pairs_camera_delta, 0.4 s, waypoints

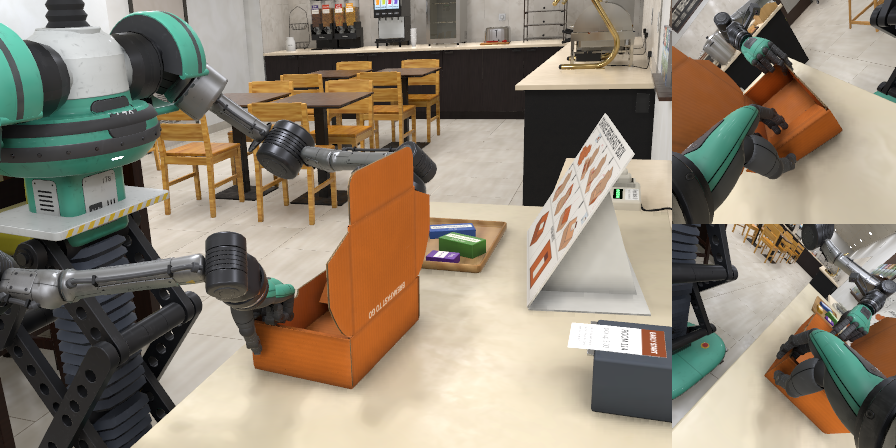R -110 171 1038, 7 88 46, 20 -47 86, 10, tips 17 38 123, 26 71 125, 8 54 126, -10 44 55, -22 41 51. L 68 100 1201, -1 98 18, 53 -15 84, 44, tips 15 -27 123, 24 -85 125, 6 -86 125, -10 -41 62, -21 -40 56. Base. Camera 495, -5 -96 -28

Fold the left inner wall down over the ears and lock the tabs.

R: position x=-2 y=+12 z=+2 rotation rx=+0.3 ry=-0.2 rz=+1.0 grip=-10 thumb thumb_x=+1 thumb_y=+22 thumb_z=-9 index index_x=-3 index_y=-10 index_z=-2 middle middle_x=-4 middle_y=-15 middle_z=-8 ring ring_x=+0 ring_y=-1 ring_z=+1 little little_x=+1 little_y=-1 little_z=+1 | L: position x=+2 y=+1 z=+0 rotation rx=+0.2 ry=-0.1 rz=+0.0 grip=-17 thumb thumb_x=+0 thumb_y=-1 thumb_z=+0 index index_x=+0 index_y=+6 index_z=+0 middle middle_x=+0 middle_y=+3 middle_z=+0 ring ring_x=+0 ring_y=+0 ring_z=+0 little little_x=+1 little_y=+1 little_z=+0 | base forward=+0 left=+0 turn_left=+0.0
